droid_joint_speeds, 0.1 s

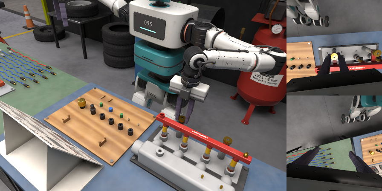R joints 163 75 -134 97 -70 115 -145, 349 -460 308, 0 0 -100, 26 97 0, 128. L joints 82 83 -75 122 93 -97 51, 352 375 118, 0 0 -100, -22 98 0, 27. Torso joints 389. Base. Camera 897 636 651, -61 -53 -60, -67 74 4

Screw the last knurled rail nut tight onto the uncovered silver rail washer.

[-0.01, 0.03, -0.01, 0.02, -0.02, -0.01, 0.00, 0.00, 0.02, -0.02, -0.03, 0.00, -0.01, 0.01, -1.97, 1.00, 0.010, 0.000, 0.000, 0.00]
